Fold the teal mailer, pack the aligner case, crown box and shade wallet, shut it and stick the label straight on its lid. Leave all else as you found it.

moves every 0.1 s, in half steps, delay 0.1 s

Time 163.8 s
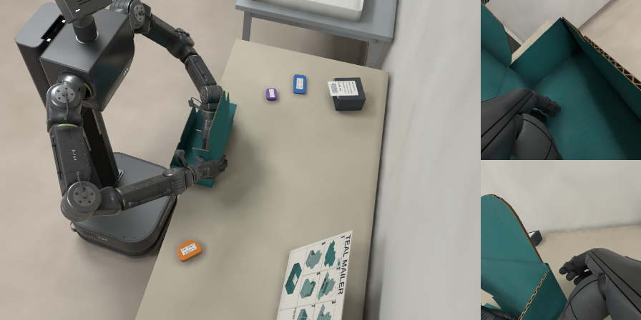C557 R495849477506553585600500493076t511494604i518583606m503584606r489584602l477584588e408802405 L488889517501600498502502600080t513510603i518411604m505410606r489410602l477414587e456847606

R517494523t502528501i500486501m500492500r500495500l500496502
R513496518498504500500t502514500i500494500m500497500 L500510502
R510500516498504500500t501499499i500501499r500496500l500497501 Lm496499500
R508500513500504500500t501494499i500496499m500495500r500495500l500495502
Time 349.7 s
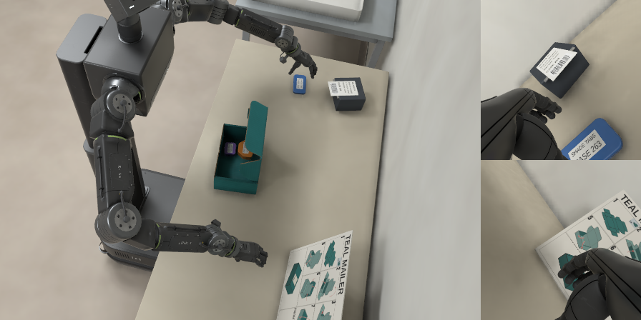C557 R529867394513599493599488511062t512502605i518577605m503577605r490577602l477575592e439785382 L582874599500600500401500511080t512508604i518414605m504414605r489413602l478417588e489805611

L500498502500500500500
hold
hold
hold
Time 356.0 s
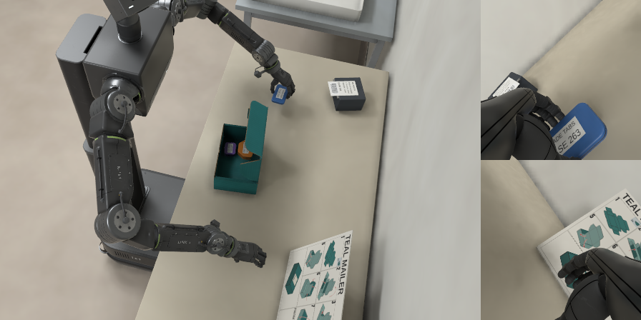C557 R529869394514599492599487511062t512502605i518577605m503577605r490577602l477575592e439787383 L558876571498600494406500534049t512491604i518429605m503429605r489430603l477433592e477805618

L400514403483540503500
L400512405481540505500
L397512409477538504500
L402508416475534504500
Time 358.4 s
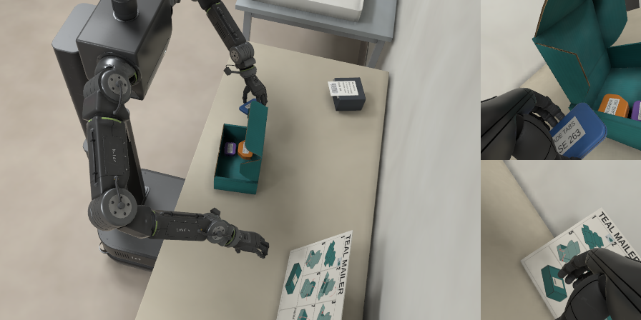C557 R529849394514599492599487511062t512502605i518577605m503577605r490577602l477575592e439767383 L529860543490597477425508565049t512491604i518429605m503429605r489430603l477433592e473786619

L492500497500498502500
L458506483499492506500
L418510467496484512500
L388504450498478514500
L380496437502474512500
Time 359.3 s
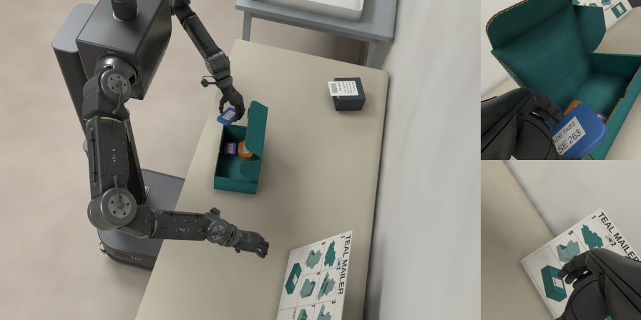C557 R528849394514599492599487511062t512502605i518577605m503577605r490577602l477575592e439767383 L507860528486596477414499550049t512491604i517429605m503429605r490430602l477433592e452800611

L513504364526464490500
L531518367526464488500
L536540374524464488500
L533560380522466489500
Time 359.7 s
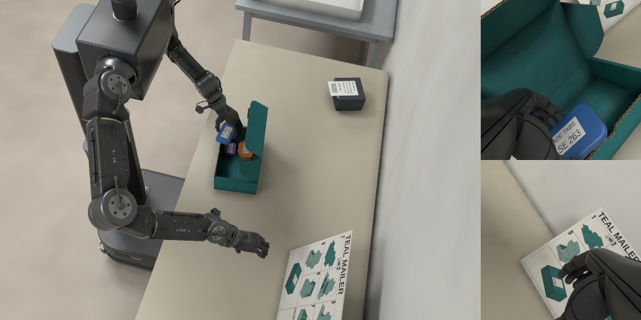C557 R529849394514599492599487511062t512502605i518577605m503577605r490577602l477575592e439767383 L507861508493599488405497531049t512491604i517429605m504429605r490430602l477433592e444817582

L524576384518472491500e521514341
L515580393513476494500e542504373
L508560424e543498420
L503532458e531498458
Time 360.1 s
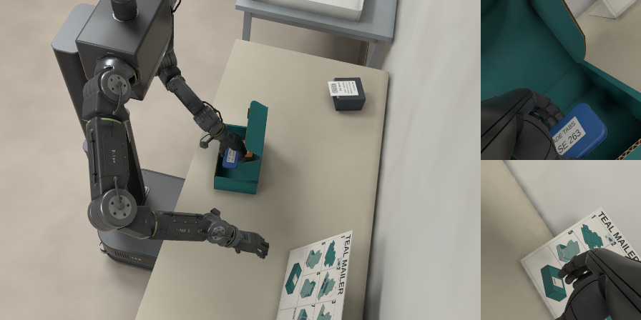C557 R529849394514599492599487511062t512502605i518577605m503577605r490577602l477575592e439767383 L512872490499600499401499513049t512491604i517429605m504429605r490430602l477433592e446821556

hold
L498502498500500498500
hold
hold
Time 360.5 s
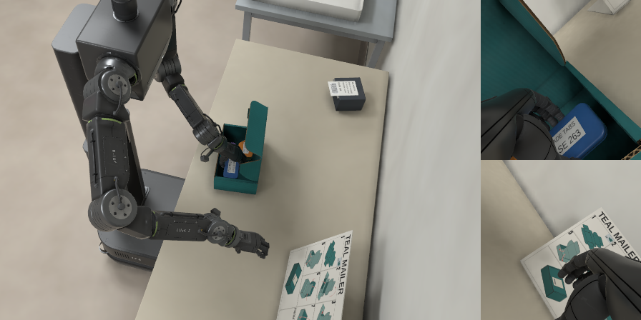C557 R529849394514599492599487511062t512502605i518577605m503577605r490577602l477575592e439767383 L513877484500600500401500510049t512491604i517429605m504429605r490430602l477433592e450821551

hold
L500524500e523502506
L502546502e534500505
L501558504t501481498r500503500
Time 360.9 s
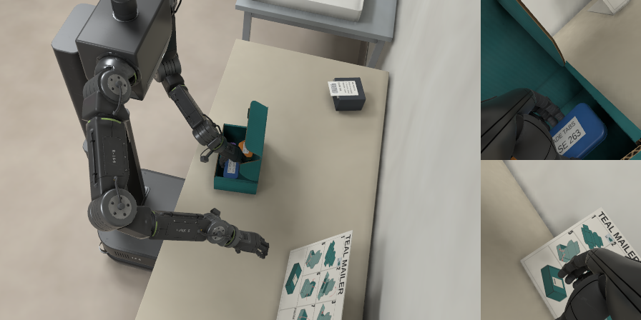C557 R529849394514599492599487511062t512502605i518577605m503577605r490577602l477575592e439767383 L513877484500600500401500510049t512491604i517430605m504429605r490430602l477433592e450821551

L499552504
L499538504
L498526502t501486499i500507500m500505500r500502500
Lt500495500i500502500m500502500r500501500
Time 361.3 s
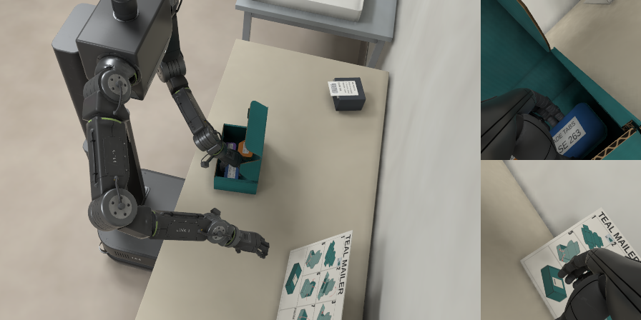C557 R529849394514599492599487511062t512502605i518577605m503577605r490577602l477575592e439767383 L513886484500600501401500510049t513491605i517429605m504429605r490430602l477433592e454821551

L498506502t500501500i500499500m500499500r500499500l500499500
Li500499500m500498500r500498500l500498500
Lt500501500i500498500m500498500r500497500l500497500
Lt500502500i500498500m500497500r500497500l500497500
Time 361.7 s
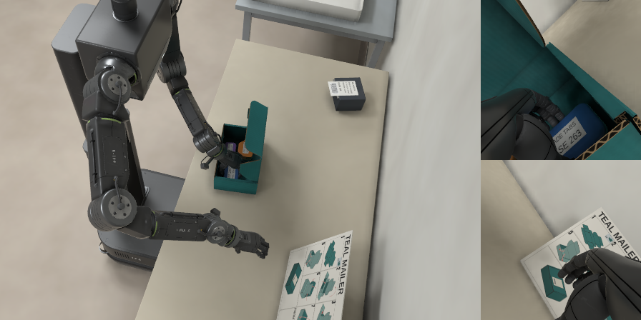C557 R529849394514599492599487511062t512502605i518577605m503577605r490577602l477575592e439767383 L513888484500600500401500510053t513493605i517427605m503427605r490428602l477431592e454820550

Lt500503500i500497500m500497500r500497500l500497500
Li500498500m500499500l500497500
Lt500504500i500498500m500498500r500497500l500494499
Lt500505500i500496500m500496500r500495500l500492498
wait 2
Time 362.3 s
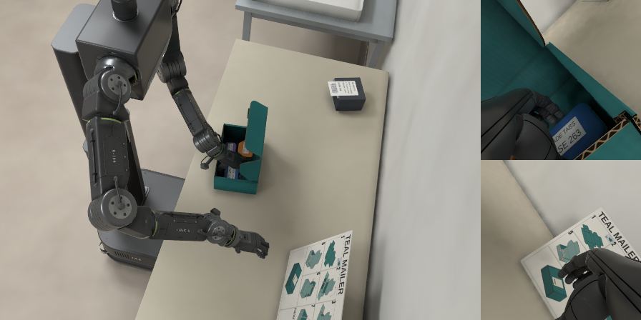C557 R529849394514599492599487511062t512502605i518577605m503577605r490577602l477575592e439767383 L513888484500600500401500510061t513498605i517424605m503424605r490423602l477423591e454820550

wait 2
L500496502
L500484502
L500468502
L497450504
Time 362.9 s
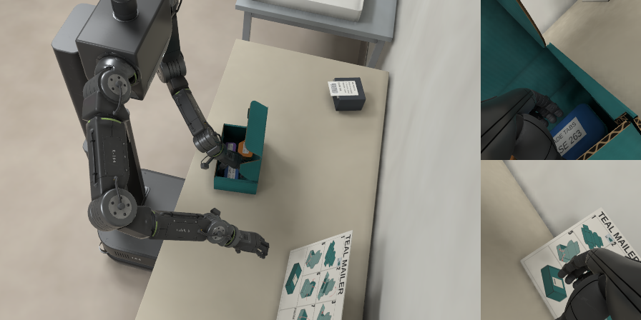C557 R529849394514599492599487511062t512502605i518577605m503577605r490577602l477575592e439767383 L513887484500600500401500510066t513500605i517421605m503421605r490421602l477420590e454821550

L498440502
L497452504
hold
hold
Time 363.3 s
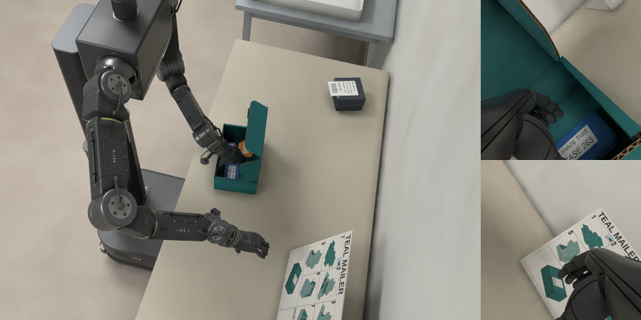C557 R529849394514599492599487511062t512502605i518577605m503577605r490577602l477575592e439767383 L513879484500600500401500510066t513500605i517421605m503421605r490421602l477420590e453821552

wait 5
R499498504
hold
hold
L469474517488510502500t500506500i500494500m500494500r500494500l500495498
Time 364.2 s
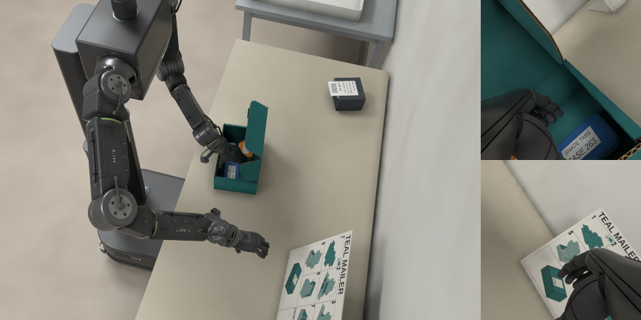C557 R529849394514599492599487511062t512502605i518577605m503577605r490577602l477575592e439767383 L513878484500600500401500510066t513500605i517421605m503421605r490421602l477420590e452821552

L440450533475520502500t500507499m500492500r500493500l499494497e463500593
R497496504 L413432549465528503500i500494500r500494500e449492632
L402428557461530502500t500504499e451480646
L397432561461530504500l500498499
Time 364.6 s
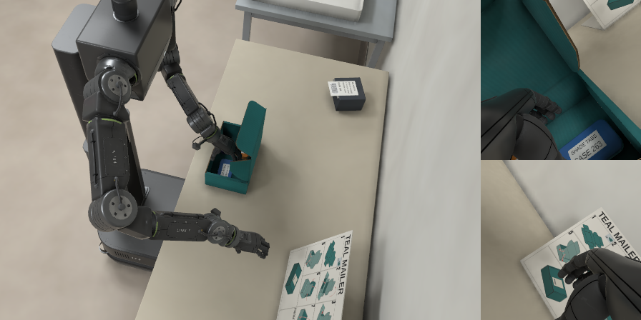C557 R529849394514599492599487511062t512502605i518577605m503577605r490577602l477575592e439767383 L504871488499599488402501520079t513506604i517414605m503414605r490414602l477416588e448821563

R496500510t500497500i500503500m500503500r500503500l499506498 L399438563459530504500
R489508545509500493500t500494500i500506500m500506500r500507500l499508497 L403442564459530504500
R480516586520500487500t500494500r500506500l500506497 L407446564459530502500
R471520619531502481500l500504498 L413448563457530501500t500499500
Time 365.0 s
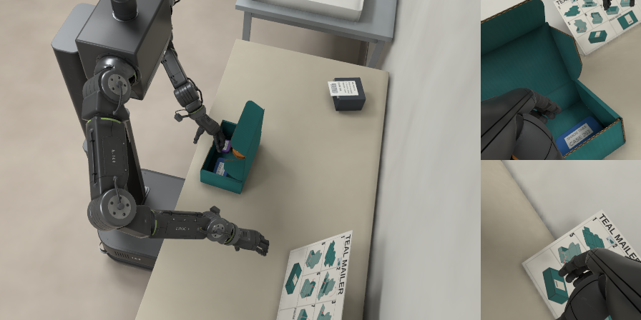C557 R528849397515599494598485510070t512498605i518581606m503581605r490581602l477581590e438768383 L489861498494594467407506535080t513508604i517414605m503414605r490414602l477415587e440814587

R469518635538504478500i500501500 L418450560458528499500
R466516638541506474500 L425450553455528501500
R464516638541506474500 L434450544455526501500
R460520637541508472500 L451446531453524501500
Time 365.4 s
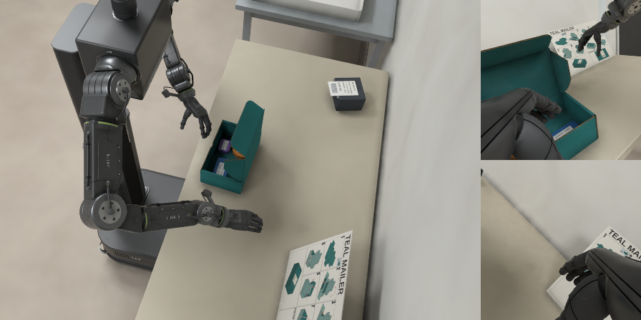C557 R524852420527595514596472504075t512496605i518583605m503583605r489583602l477583588e431779387 L476852506487584448413516547080t513507604i517414605m503414605r490414602l477414587e437802607

R458522635539510474500 L469438517454522499500
R458524635539512474500 L497428495453520501500
R459524633539512474500 L526418476457518501500
R458524635539514474500 L557414456463512504500
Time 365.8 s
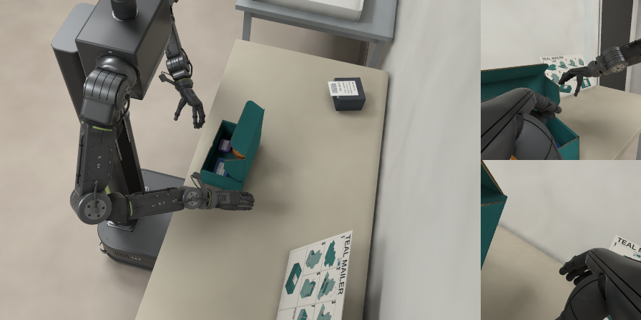C557 R518855442542585532591459492075t512496605i518583605m503583605r490583602l477583588e417798402 L472841507480569430419529551080t513507604i517414605m503414605r490414602l477414587e439793616

R458524627536514475500 L580416444473508506500
R469518592525512484500 L595420438480502509500
L605426440490500511500
R493504519 L613430441498496514500
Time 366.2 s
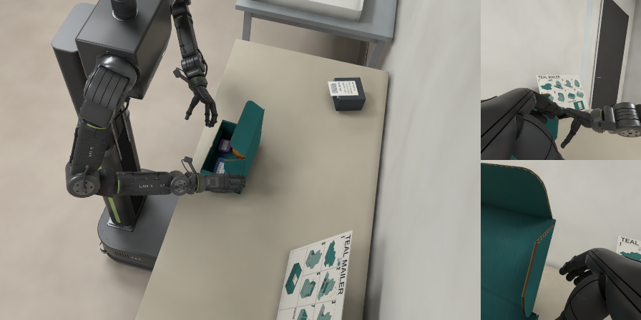C557 R513858461554573543584451478075t512496605i518583605m503583605r490583602l477583588e403812430 L484828498475557422420534550080t513507604i517414605m503414605r490414602l477414587e455796615

R497502504502500498500 L618436444505496517500e646490460
L623442451513494522500e650470459
L625448463520492525500e648452459
L621458477526490528500e633440462
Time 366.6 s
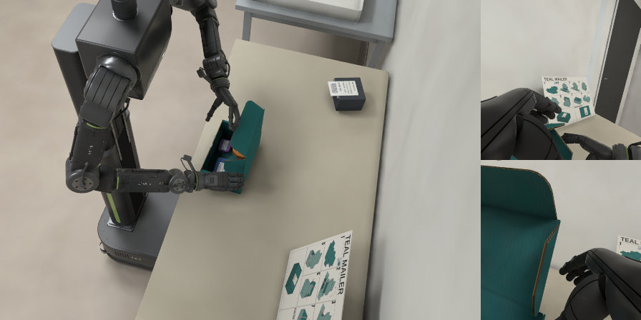C557 R512859462555571544584450477075t512496605i518583605m503583605r490583602l477583588e402813434 L503818489471556423416523549080t513507604i517414605m503414605r490414602l477414587e478796609

L609468489532488531500e617434466
L593480501533488532500
L580490509535488532500
L565500512535488532500
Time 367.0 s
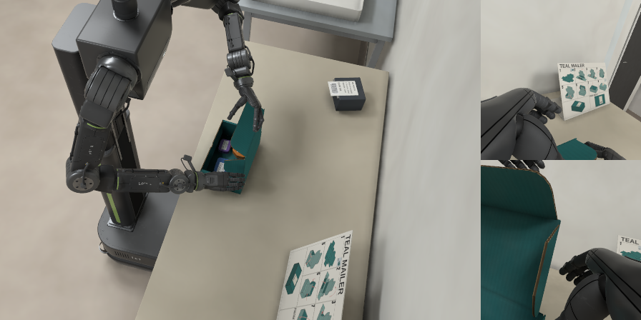C557 R513859463555571544584450477075t512496605i518583605m503583605r490583602l477583588e402813434 L521814488464563431411500546080t513507604i517414605m503414605r490414602l477414587e498786603

L554506515535490534500
L544512515535488534500
L538516516533488534500
L532518515533488534500
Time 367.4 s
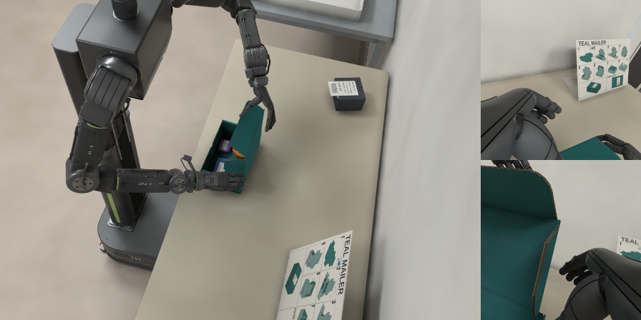C557 R512859463555571544584450477075t512496605i518583605m503583605r490583602l477583588e401813434 L530815490456568441411474537080t513507604i517414605m503414605r490414602l477414587e507779599

L526520514533488534500
L522524512533486534500
L519526511533484534500
L515526506533484534500
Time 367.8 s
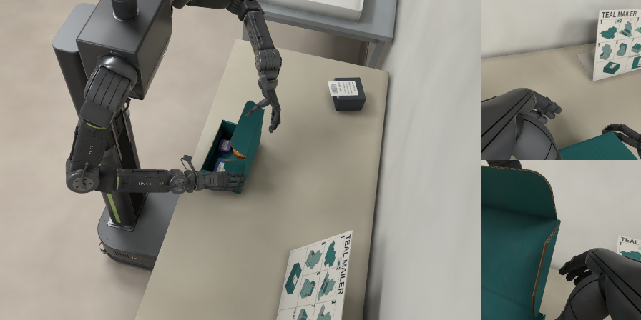C557 R512859463555571544584450477075t512496605i518583605m503583605r490583602l477583588e401813434 L534819493447568450416452524080t513507604i517414605m503414605r490414602l477414587e512776593

L512526504532484531500
L506518501523488522500
L502510502512494512500
hold
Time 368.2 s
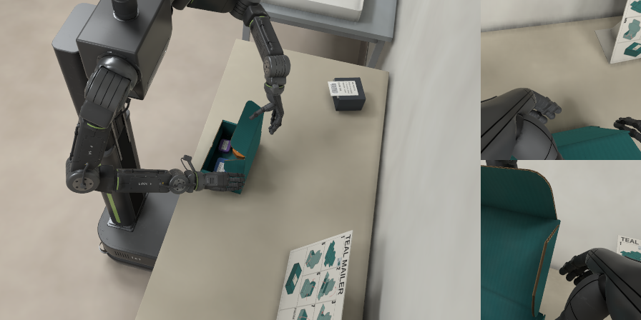C557 R513859462554571544584450477075t512496605i518583605m503583605r490583602l477583588e401813434 L536823494439566456424436509080t513507604i517414605m503414605r490414602l477414587e516776587

hold
hold
L498498500
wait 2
R500500500
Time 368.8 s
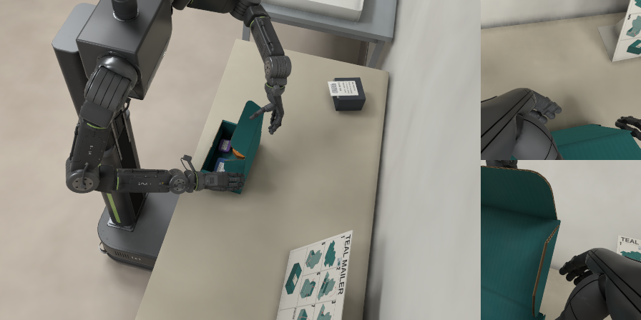C557 R512859463554571544584450477075t512496605i518583605m503583605r490583602l477583588e401813434 L536823494439566456425435508080t513507604i517414605m503414605r490414602l477414587e516776586

hold
hold
R498500500
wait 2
R478500509500508500500 L478500499500514500500
R457500517500518500500 L458502495500528500500e505496495
R439500525500524500500 L450512496500532500500
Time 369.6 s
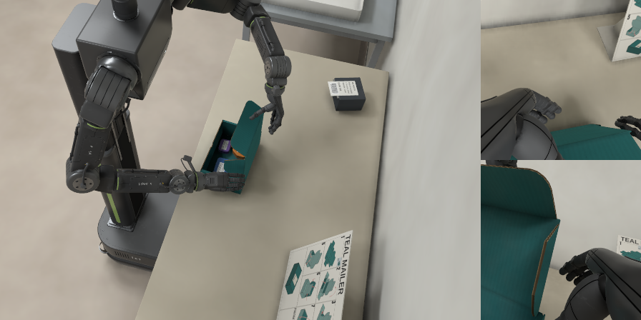C557 R512859463555571544583450476075t512496605i518583605m503583605r490583602l477583588e401813435 L536823494438566457425435509080t513507604i517414605m503414605r490414602l477414587e516776586

R433500526500526498500 L456524497500528500500
R443510527500526500500 L472542500500518500500
R457520528500524500500 L484552499
R474518522 L494542501
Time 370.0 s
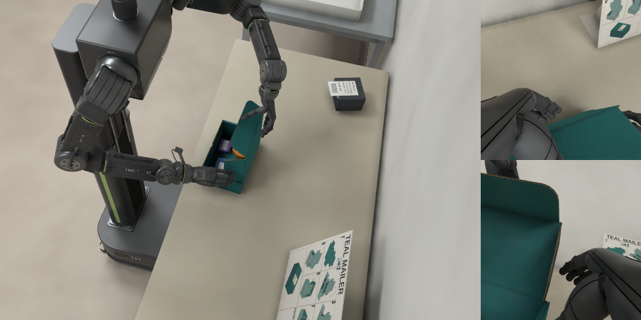C557 R503859466560571536579450465075t512496605i518583605m503583605r490583602l477583588e390811453 L528827493432566467427435521080t513507604i517414605m503414605r490414602l477414587e516777585

R486512512498510500500
L498510500
R496500501500502500500
hold
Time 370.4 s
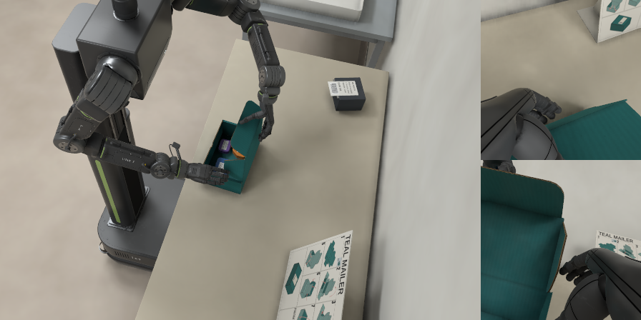C557 R500862469563571531577450460075t512496605i518583605m503583605r490583602l477583588e388810465 L528832494431566468427435522080t513507604i517414605m503414605r490414602l477414587e515779584

hold
hold
R501504504500488500500
R505510509500478500500
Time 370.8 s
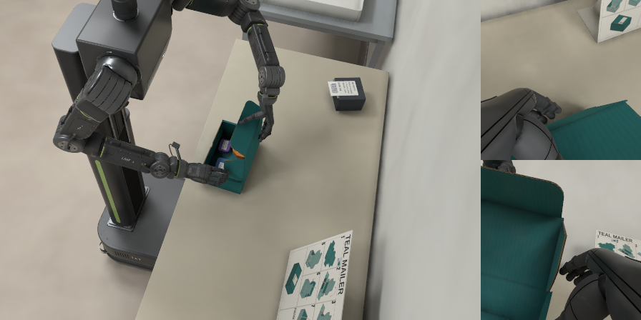C557 R500862469563571531577450460075t512496605i518583605m503583605r490583602l477583588e388809466 L528832494432566468427435522080t513508604i517414605m503414605r490414602l477414587e515779584

R505514509500472500500
R503514505500472500500 L496500499t500497501i500502500m500502500r500503500l500502501
R501514504500476500500 L494502499t500494502m500501500
R499514504500482500500 L488506502501502496500t500487502i500504501m500503500r500503500l500502501
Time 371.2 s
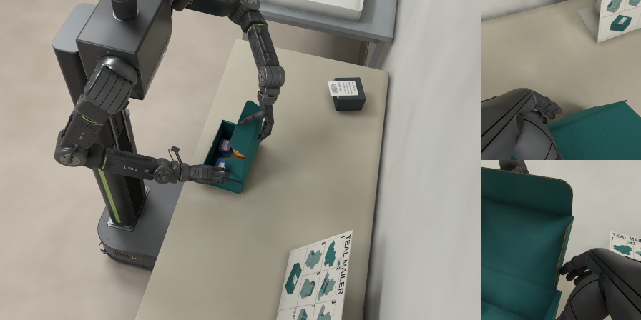C557 R501864471558571540582450471074t513496605i517583605m503583605r490583602l477583588e390811455 L528832493432566468427435522079t513507604i517415605m503414605r490415602l477416588e515779584

R499514504 L481512505498502489500t500478501i500508502m500505500
R500512502500494500500 L474516508495502483500t501470499i500514502m500508500r500501500
Rt496497499 L468520511492500474500t501476498i500512502
Rt495495499 L464524512489500466500t500487498i500507500m500504500
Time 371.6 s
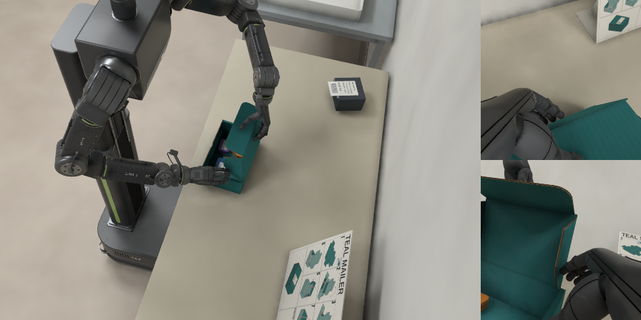C557 R500864471554571544584451476071t516499605i517583605m503583605r490583602l477583588e392812447 L525834494435569468424440523048t514484606i517426607m503421605r490417602l477417588e514780585

R503508505t494494498 L459528514488500462500t499501500i500500499m500501500
Rt493493498 L455532515486500459500t498508500i500500498m500504500r500507500l500506503
Rt492493498 L453534515486500459500t498518499i500494498m500499500r500505500l500504502
Rt492492498 L455532513488500462500t497523499i500488499m500493500r500498500l500499499
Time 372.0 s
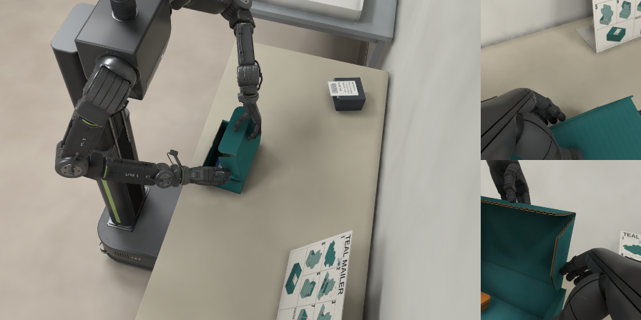C557 R500864471554572545584451477071t516499605i517583606m503583605r490583602l477583588e392812445 L519839496451579463413459527046t515485605i517429606m503424605r490421602l477420590e509783592

Rt492491498 L468524511490500472500t497524498i500488500m500491500r500493500l500495497
Rt491491497 Lt498518497m500493500r500493500
Rt491490497 L491506503t498510497l500498499
Ri501501499 Lt499502499m500501500r499500500l499501501
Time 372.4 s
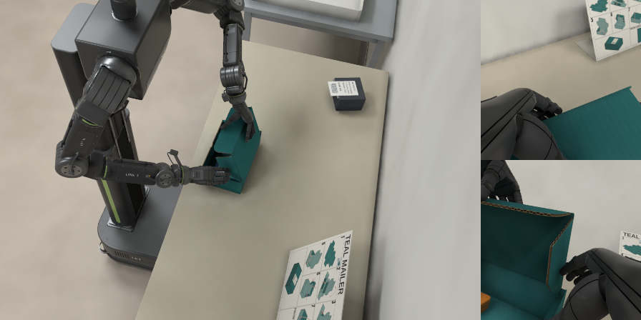C557 R500864471554572545584451476071t515499605i517582606m503583605r490583602l477583588e393812445 L515842497463584459408474528080t513512603i518416606m503416605r490414602l478418589e503787596

Rt490489496 Lt500490503i500502501r500501500l499498499
Lt500488504m500502500
Rt489489496i501501500 L496506501499500496500m500502500r500502500l499499500
Rt489488496 L489516504494500485500i500501500m500504500r500503501l499498499
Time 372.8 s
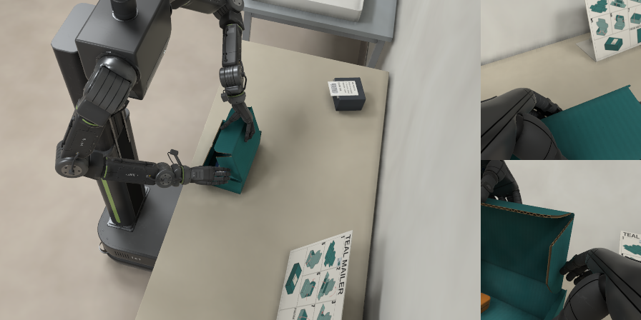C557 R500864471554572545584451476072t515498605i517583605m503583605r490583602l477583588e393812445 L514843497464584459408474528079t513508604i517418606m503416605r490414602l477416588e502788597

R502510500498502498500 L481526507492500474500i500501500m500505500r500504501
R500510500498506498500t489488495i501501500 L476532508491498468500t499495501i500502500m500505500l500501501e455530517
R500510500496514497500t488487495 L474534508489498466500t499494501i500502500l500502501
R498510498497522495500 L474534508489498466500l500501500
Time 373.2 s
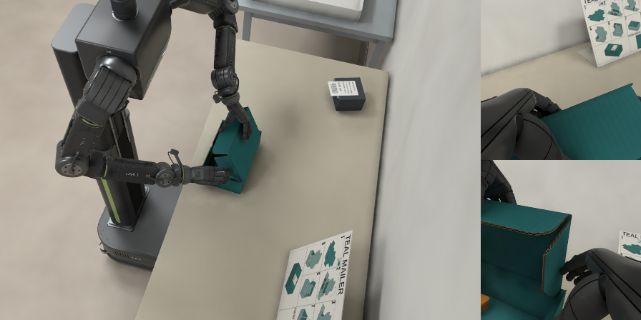C557 R500864471554572544584452475072t514498605i518583605m503583605r490583602l477583588e392812446 L512846498475586456405488529074t513506605i517420606m504419605r490416602l477417588e498791598

R496510497497526495500t488487495 L476536508489498468500i500502500m499503501l500499500
R495512495498526498500t488488494 L481536507489500468500m499503500
R497514495498520500500t488487494 L485538506489500468500t499495501r500501500l500505502
R499514496498514500500t489487494i499499500 L487536504487500466500t499494501m500503500l500498499
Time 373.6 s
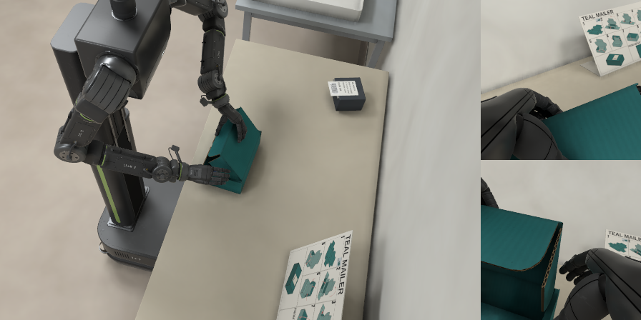C557 R500864470560571536580451465073t512497605i518583605m503583605r490583602l477583588e390811458 L509851499492587451405507529071t513505605i517422606m503421605r490417603l477417588e489796601

Rt488487494 L489534502489500468500
L490530500490500474500t499492501i500501499m500501500l500504502
L492528501491500478500t499492501l500498499
Rt488488494 L494526501493500483500i500501500l500499499e468518497
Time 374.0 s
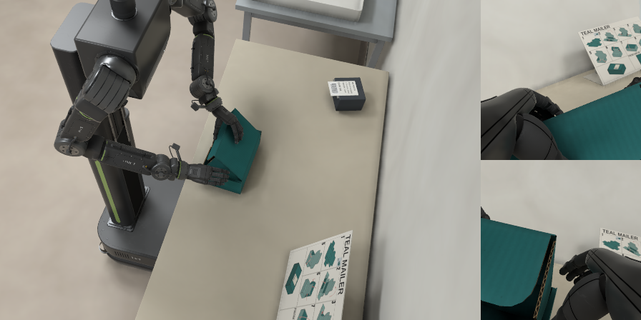C557 R500864470561571534578451461073t512497604i517582605m503583605r490583602l477583588e390811463 L507856500506584447407525528068t513504605i517423606m503423605r490418602l476419589e480801601

R500514498t488488494 L496522499494500485500t500492501i500501500m500502500l501500500e476514496
L498516498495500491500l500501500
Rt490488495 Ll500501501
Rt493489495 Lt499493501i500501500l500501500
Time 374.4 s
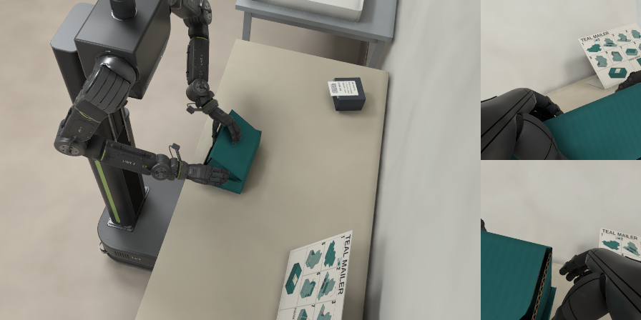C557 R500864470561571534578451461073t510497604i517582605m503583605r490583602l477583588e390811463 L506858500513583445410533528065t513502605i517424606m503424605r490418602l477419590e476803601

Rt494489495 Ll500501500
Rt496489495 Ll500498499
Rt498489496 Ll500506502
L505504497498500500500t500493500
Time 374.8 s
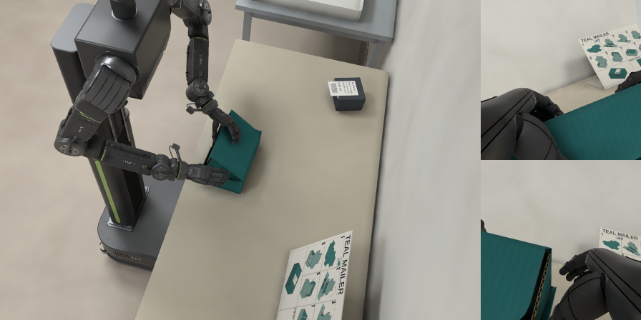C557 R500864470561571534578451461073t511497603i517582605m503583605r490583602l477583588e390811463 L506859500513582445410533528065t513502605i517425606m503424605r490418602l477419589e475804601

L500510498497500495500
R502510500498500498500 L494516499495502493500m500502500
Rt498489497 L490522500495502491500t501493501i500501500m500503500
Rt496489496 L488524502495502491500t501493501i500502500
